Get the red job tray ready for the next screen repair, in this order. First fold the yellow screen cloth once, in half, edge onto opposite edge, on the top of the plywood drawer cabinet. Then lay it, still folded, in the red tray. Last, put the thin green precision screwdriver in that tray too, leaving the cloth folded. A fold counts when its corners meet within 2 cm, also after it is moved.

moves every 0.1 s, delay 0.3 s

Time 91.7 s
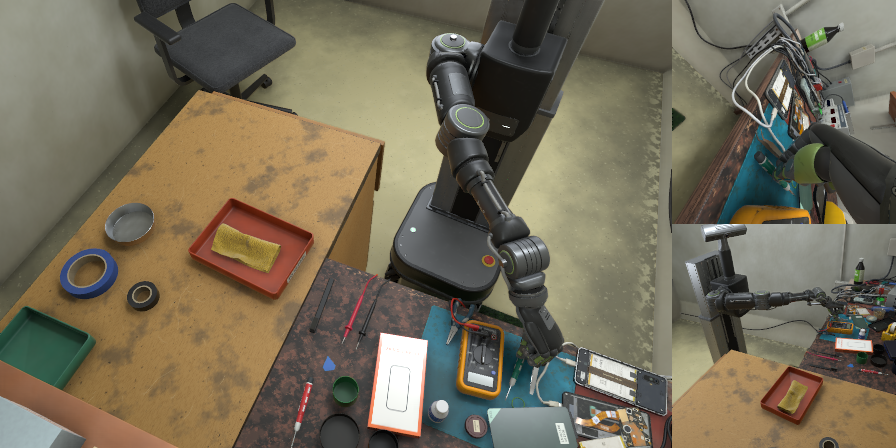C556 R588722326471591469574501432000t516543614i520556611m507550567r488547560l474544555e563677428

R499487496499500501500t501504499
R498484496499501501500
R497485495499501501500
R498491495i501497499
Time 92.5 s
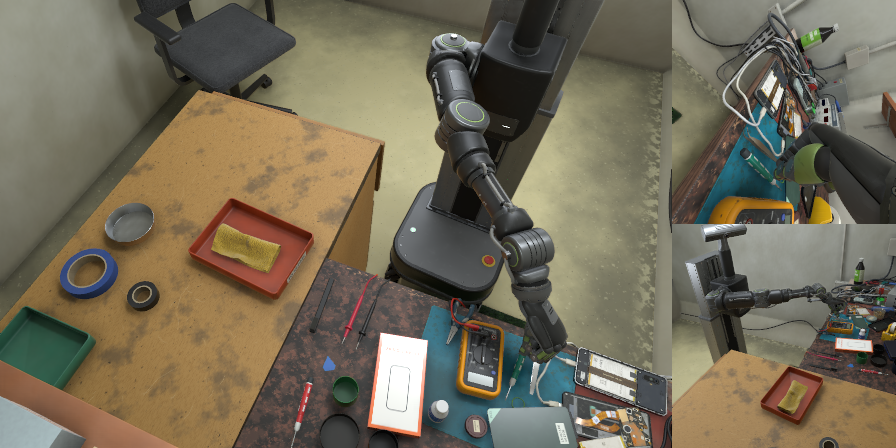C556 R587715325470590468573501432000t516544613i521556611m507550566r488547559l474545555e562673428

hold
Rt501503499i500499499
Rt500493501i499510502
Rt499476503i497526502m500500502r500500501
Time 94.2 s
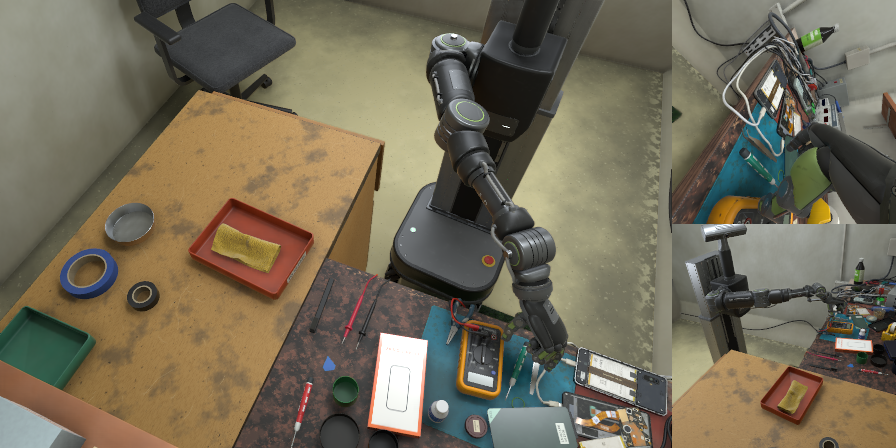C556 R587715325469589468573501432047t516507612i517591609m507550570r488546564l474544558e562673428

Rt500510498i501491499
Rt500504499i500495500
Ri500497500
Rt500501500
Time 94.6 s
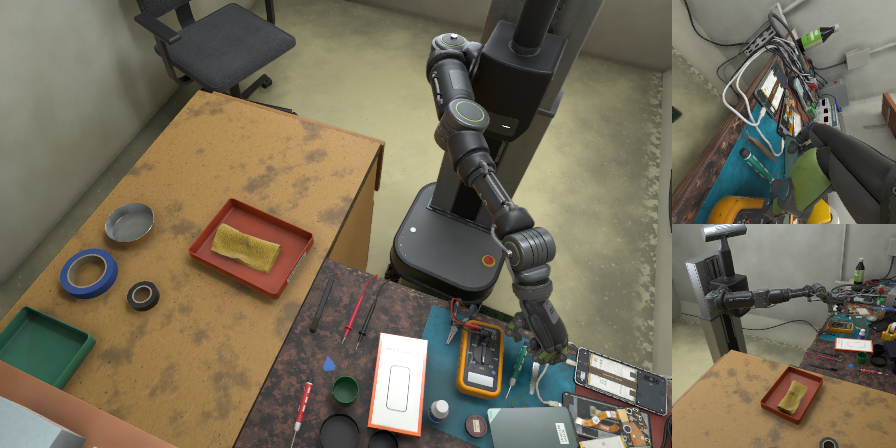C556 R587715325469589468573501432026t518521598i520578598m507550570r488546564l474544558e562673428

Rt500502500
Rt500501500i500498500
Rt501505498i501494498m500500499r500501498l500500499
Rt500501500i500499500m500500501r500501500l500500501
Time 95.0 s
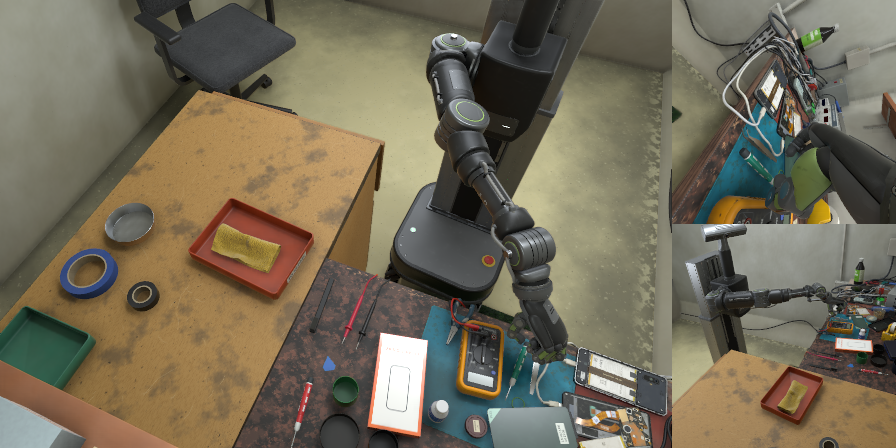C556 R587715325469589468573501432018t518526598i520572598m507550570r488546564l474544558e562673428

Rt500501500i500502500l500500501
Rr500500501
hold
hold
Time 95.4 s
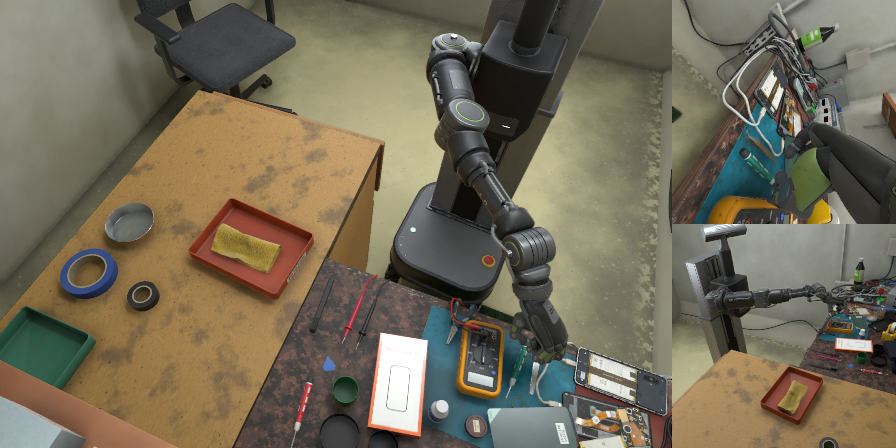C556 R587715325469589468573501432014t519529597i521569597m507550570r488547563l474544558e562673428

R501506496t500504500i501496500
R501512496t501506498i501494498m500500499r500500499l500500499
R501517496t500501500i500498500r500499500
R501518496t500503499i500496499r500500499
R501517496t501511495i501490496m500500498r500500498l500500498
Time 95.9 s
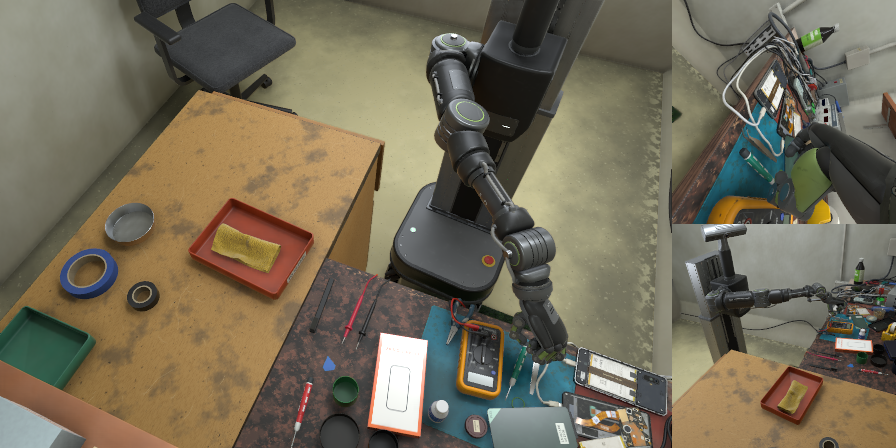C556 R587716325469590468573501432012t519531597i521570597m507550571r488547564l474544558e562674428

R501513496t499500500i500499500m499500500r500500501l500500501
R501508496t499497502i499504502r500500501l500500501
Rm500500501
hold
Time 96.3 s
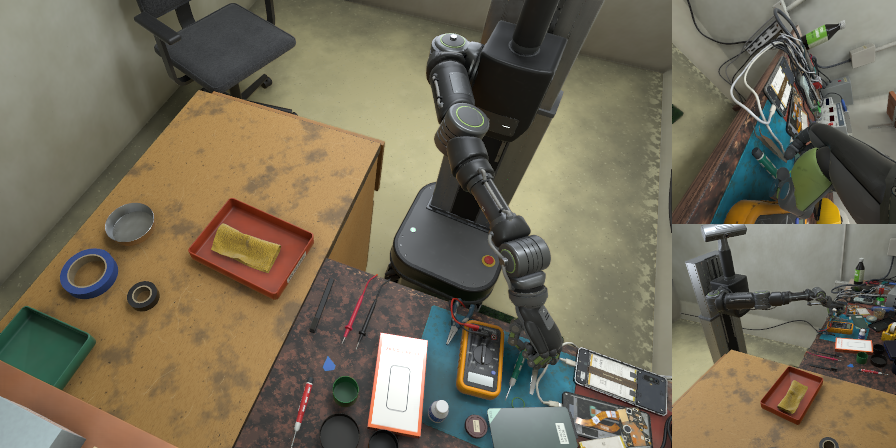C556 R587722325469590468573501432004t519536595i521564596m507550570r488546563l474544557e563676428

hold
R500503498499499499500
R500506499
R499506498
